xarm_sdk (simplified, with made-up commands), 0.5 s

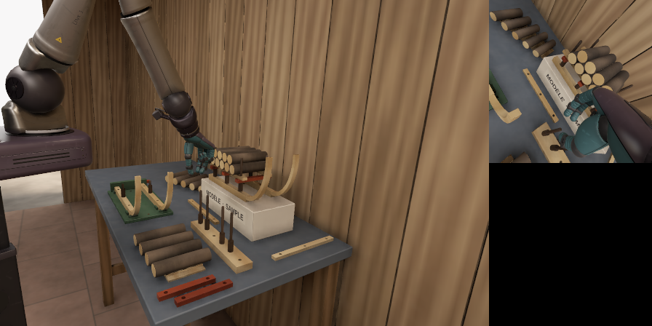R 429 -150 202, -7 0 -100, 99 15 -7, 27, tips 15 26 124, 23 68 126, 7 68 125, -10 40 66, -22 39 59. Base. Camera -191 -846 465, 76 61 -24, 63 -77 4
arm.set_servo_cartesian([429.0, -150.1, 202.4, -176.0, -0.4, 98.6])
arm.set_gripper_position(241)
arm.move_thumb(15.4, 25.7, 124.2)
arm.move_index(23.5, 68.4, 125.5)
arm.move_middle(6.7, 67.5, 125.2)
arm.move_ring(-9.7, 40.1, 65.6)
arm.move_little(-21.7, 39.3, 59.1)
base.move(0.0, 0.0, 0.0)

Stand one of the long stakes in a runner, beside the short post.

arm.set_servo_cartesian([421.7, -213.7, 161.3, -175.0, -0.4, 87.3])
arm.set_gripper_position(240)
arm.move_thumb(15.5, 25.0, 124.3)
arm.move_index(23.3, 68.6, 125.5)
arm.move_middle(6.3, 68.0, 125.2)
arm.move_ring(-9.8, 40.1, 65.5)
arm.move_little(-21.3, 39.3, 58.6)
